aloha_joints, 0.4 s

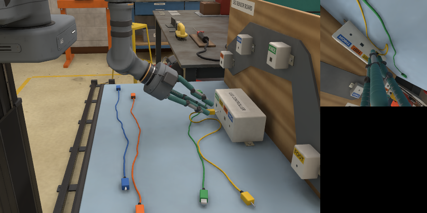R joints 96 -129 78 103 47 -69 109, 562 36 52, 84 6 -54, -53 -5 -84, 20. Torso joints 861. Base. Camera 414 -881 460, 1 91 -40, 100 -1 0
[1.673, -2.245, 1.359, 1.799, 0.819, -1.196, 1.903, 0.15, 0.861, 0.000, 0.000, 0.000]

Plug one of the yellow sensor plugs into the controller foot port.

[1.604, -2.185, 1.358, 1.791, 0.837, -1.185, 1.891, 0.00, 0.860, 0.000, 0.000, 0.000]
